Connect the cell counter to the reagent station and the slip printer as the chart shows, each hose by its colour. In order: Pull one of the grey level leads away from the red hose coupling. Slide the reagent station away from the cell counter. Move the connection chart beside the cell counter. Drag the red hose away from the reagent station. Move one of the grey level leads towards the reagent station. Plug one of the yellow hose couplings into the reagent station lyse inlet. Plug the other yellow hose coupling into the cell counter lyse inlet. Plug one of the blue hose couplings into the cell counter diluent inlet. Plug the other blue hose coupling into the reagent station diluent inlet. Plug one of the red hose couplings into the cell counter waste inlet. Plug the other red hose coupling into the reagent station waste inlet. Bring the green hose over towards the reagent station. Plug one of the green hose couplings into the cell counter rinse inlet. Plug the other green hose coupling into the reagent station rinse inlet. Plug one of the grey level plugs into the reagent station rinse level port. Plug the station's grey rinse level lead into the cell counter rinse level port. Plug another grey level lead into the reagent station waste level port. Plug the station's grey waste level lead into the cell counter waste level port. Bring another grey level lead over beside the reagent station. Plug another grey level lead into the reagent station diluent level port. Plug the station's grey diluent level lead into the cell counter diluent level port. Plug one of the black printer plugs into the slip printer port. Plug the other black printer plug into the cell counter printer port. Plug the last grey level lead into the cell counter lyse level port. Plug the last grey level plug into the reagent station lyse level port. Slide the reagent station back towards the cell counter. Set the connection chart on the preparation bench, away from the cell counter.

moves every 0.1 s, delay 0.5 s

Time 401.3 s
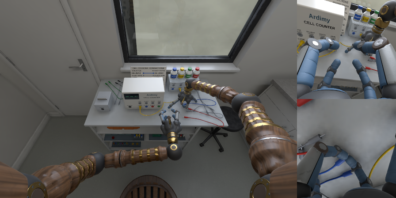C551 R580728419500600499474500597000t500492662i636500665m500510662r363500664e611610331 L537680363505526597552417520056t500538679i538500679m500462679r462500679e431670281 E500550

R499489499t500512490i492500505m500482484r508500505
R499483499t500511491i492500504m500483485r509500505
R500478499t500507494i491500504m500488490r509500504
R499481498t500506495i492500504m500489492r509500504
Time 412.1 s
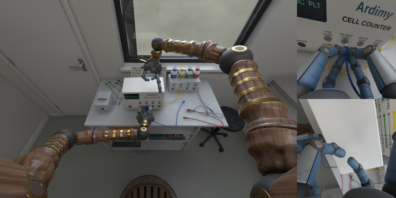C551 R500656426489599499587510548013t500484663i645500659m500517662r354500657e578566351 L496705390504539592558424529010t500515678i515500679m500485678r486500679e396647303 E500550

hold
hold
Lt500492496i487500493m500511494r514500492
Lt500493496i490500494m500509495r512500493
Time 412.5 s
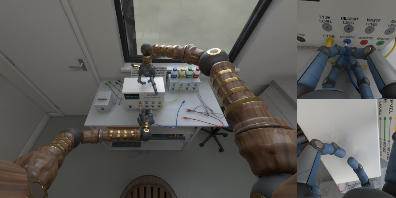C551 R496667428498600500587502549013t500484663i645500659m500517662r354500657e566571352 L496717391500542591565431532010t500515678i515500679m500485678r486500679e401649303 E500550

R501499499
R503499499 L501499500t500493496
L502499500i489500494r512500494
hold
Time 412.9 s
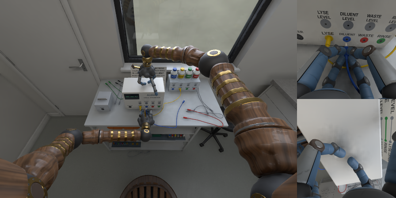C551 R496668428498600500587502550013t500484663i645500659m500517662r354500657e566571352 L496718391500542591565431532010t500515678i515500679m500485678r486500679e401649304 E500550

hold
hold
hold
R501500498 L500499499501500500500
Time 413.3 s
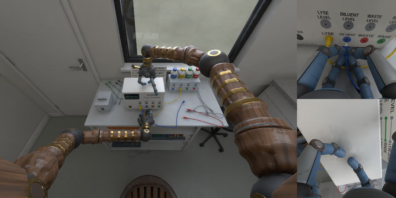C551 R497668428498600500587502550013t500484663i645500659m500517662r354500657e566571352 L496718391500542591565431532010t500515678i516500679m501485678r486500679e402649304 E500550

R501505498 L500499502504502501500
R500510498500501500500 L500499506507504502500
R500510498 L500499506
R500508498 L500499505502501501500
R500510498i501500499 L500501505
R501512498t500504498i499500501m500494497r505500504 L500502505
